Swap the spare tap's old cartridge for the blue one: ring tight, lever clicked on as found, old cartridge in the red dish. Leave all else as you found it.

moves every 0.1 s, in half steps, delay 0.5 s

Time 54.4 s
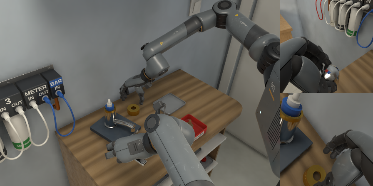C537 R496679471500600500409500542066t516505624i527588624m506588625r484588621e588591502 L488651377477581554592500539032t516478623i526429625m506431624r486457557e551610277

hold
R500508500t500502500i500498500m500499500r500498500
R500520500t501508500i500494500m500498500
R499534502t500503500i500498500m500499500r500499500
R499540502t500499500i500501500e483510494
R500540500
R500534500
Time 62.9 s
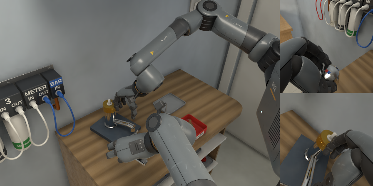C537 R489666436500600500427500568062t517506623i527585625m506583624r484587621e564585481 L489651377477581554592500539032t516478623i526429625m506431624r486457557e551610277

R448508529m500498500r499509500
R457508551r499511500
R481508567r499512500 L500500506
R505508578r499513499
R530506572 L504496508
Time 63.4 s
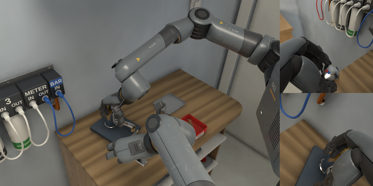C537 R476666426500600501426500567066t517506623i527587625m506590625r484580621e555588470 L488650377477581554592500539032t516478623i526429625m506431624r486457557e551610277

R542500555r500497500
R543498542m500497499r500496501 L502498494
R541498529m500494499r501494501 L501500490
R548500521i500495500
R556498509500500500500i499491501e529480525 L503498497
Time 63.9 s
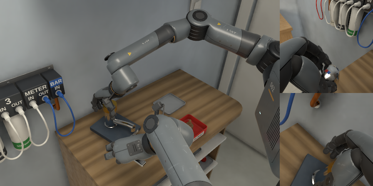C537 R470668439500600501425500566065t517506623i527587625m506588625r483595620e556591472 L488651377477581554592500539032t516478623i526429625m506431624r486457557e551610277

R556498485i499488500m500501500
R549498462i499487500
R528498442i499487500
R503498436
R480500440i500499501
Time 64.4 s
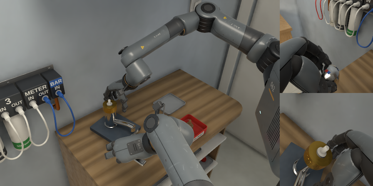C537 R481668449500600500426500567069t517506623i528596624m506587624r484589621e565588484 L488651377477581554592500539032t516478623i526429625m506431624r486457557e551610277

R466502450i500502501 L497500501
R459502454i500505501 L499500504
R451504458i500505500m500509501 Lt508455480
R445504470m500511501 L495502502
R442504484m500510501r500501500
